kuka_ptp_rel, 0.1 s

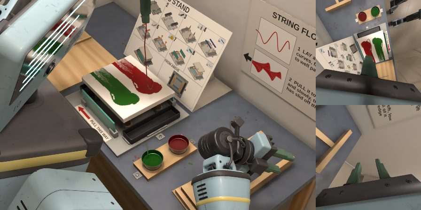R joints 73 40 -46 113 3 -95 -23, 619 -313 156, 76 -41 -50, 44 -24 87, 42. L joints 149 25 -94 74 116 -107 -69, 532 154 389, -1 0 -100, -85 52 1, 0. Torso joints 401. Base. Camera -26 -648 995, 43 58 -69, 80 -60 -1

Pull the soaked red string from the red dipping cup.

R: PTP_REL {A1 -0.09, A2 -0.01, A3 -0.04, A4 -0.10, A5 -0.03, A6 0.12, A7 0.04}
L: PTP_REL {A1 -0.50, A2 -3.14, A3 0.57, A4 -1.45, A5 -0.01, A6 0.41, A7 -1.23}
